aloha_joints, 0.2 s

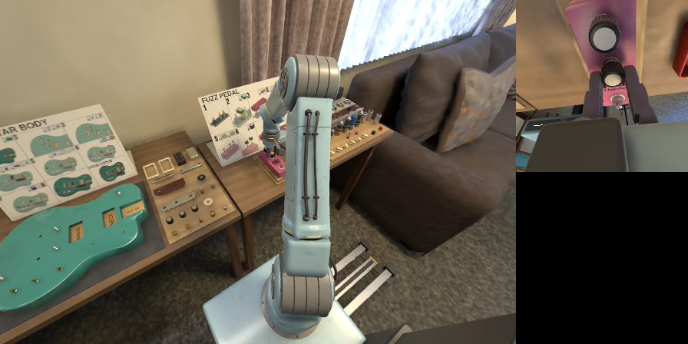R joints 35 37 10 101 -22 51 -34, 519 -244 875, -1 0 -100, 1 -100 0, 24. Torso joints 461. Camera 7 142 1448, 58 -37 -73, -54 -84 0
[0.614, 0.639, 0.180, 1.755, -0.390, 0.894, -0.597, 0.33, 0.461]

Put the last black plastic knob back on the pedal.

[0.612, 0.651, 0.178, 1.757, -0.388, 0.879, -0.591, 0.22, 0.461]
